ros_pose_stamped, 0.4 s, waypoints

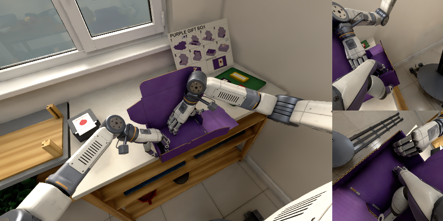R 534 -65 879, 12 -35 -93, -6 93 -35, 96, tips 15 -37 106, 21 130 107, 4 131 108, -13 131 104, -31 125 83. L 459 117 880, -28 -11 -95, 4 99 -13, 22, tips 16 -31 123, 21 -67 125, 4 -69 125, -12 -68 122, -27 -67 109. Base. Camera 157 180 1440, 65 -24 -72, -43 -90 -9
right_pose: {position: {x: 0.5343, y: -0.0646, z: 0.8795}, orientation: {x: -0.039, y: 0.982, z: -0.178, w: 0.052}}
right_gripper: {position: 0.0960}
right_thumb: {thumb_x: 0.0152, thumb_y: -0.0365, thumb_z: 0.1060}
right_index: {index_x: 0.0213, index_y: 0.1299, index_z: 0.1068}
right_middle: {middle_x: 0.0042, middle_y: 0.1307, middle_z: 0.1078}
right_ring: {ring_x: -0.0127, ring_y: 0.1306, ring_z: 0.1042}
right_little: {little_x: -0.0307, little_y: 0.1250, little_z: 0.0833}
left_pose: {position: {x: 0.4588, y: 0.1171, z: 0.8798}, orientation: {x: -0.029, y: -0.988, z: 0.062, w: 0.139}}
left_gripper: {position: 0.0223}
left_thumb: {thumb_x: 0.0155, thumb_y: -0.0308, thumb_z: 0.1227}
left_index: {index_x: 0.0211, index_y: -0.0673, index_z: 0.1254}
left_middle: {middle_x: 0.0041, middle_y: -0.0689, middle_z: 0.1249}
left_ring: {ring_x: -0.0124, ring_y: -0.0681, ring_z: 0.1215}
left_little: {little_x: -0.0273, little_y: -0.0668, little_z: 0.1095}
base: {forward: 0.0000, left: 0.0000, turn_left: 0.000}

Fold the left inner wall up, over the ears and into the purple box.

right_pose: {position: {x: 0.5339, y: -0.0670, z: 0.8652}, orientation: {x: -0.044, y: 0.978, z: -0.199, w: 0.043}}
right_thumb: {thumb_x: 0.0162, thumb_y: -0.0324, thumb_z: 0.1090}
right_index: {index_x: 0.0216, index_y: 0.1303, index_z: 0.1064}
right_middle: {middle_x: 0.0069, middle_y: 0.1320, middle_z: 0.1097}
right_ring: {ring_x: -0.0122, ring_y: 0.1313, ring_z: 0.1044}
right_little: {little_x: -0.0304, little_y: 0.1251, little_z: 0.0832}
left_pose: {position: {x: 0.4607, y: 0.1242, z: 0.8770}, orientation: {x: -0.031, y: -0.989, z: 0.041, w: 0.141}}
left_gripper: {position: 0.0055}
left_thumb: {thumb_x: 0.0158, thumb_y: -0.0437, thumb_z: 0.1202}
left_index: {index_x: 0.0201, index_y: -0.0542, index_z: 0.1219}
left_middle: {middle_x: 0.0040, middle_y: -0.0621, middle_z: 0.1233}
left_ring: {ring_x: -0.0125, ring_y: -0.0635, ring_z: 0.1205}
left_little: {little_x: -0.0273, little_y: -0.0655, little_z: 0.1095}
